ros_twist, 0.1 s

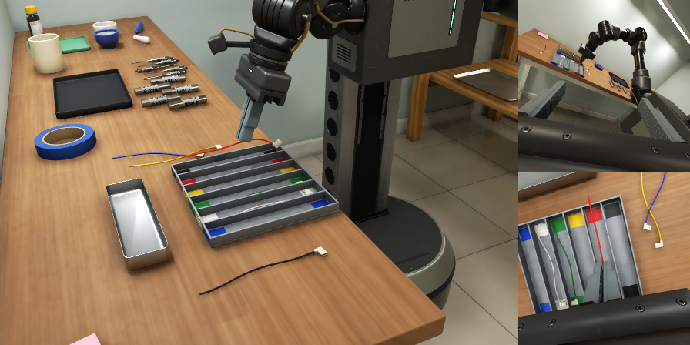R 404 -589 78, -1 -35 -94, -100 2 0, 2. L 486 45 269, -28 -96 -7, -90 24 36, 110. Camera 1101 -839 436, -80 31 -51, 38 92 -4

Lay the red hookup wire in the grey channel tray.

right_twist: {linear: {x: -0.002, y: 0.002, z: -0.073}, angular: {x: 0.00, y: 0.01, z: -0.06}}
right_gripper: {position: 0.006}
left_twist: {linear: {x: 0.000, y: 0.000, z: 0.000}, angular: {x: 0.00, y: 0.00, z: 0.00}}
left_gripper: {position: 0.110}
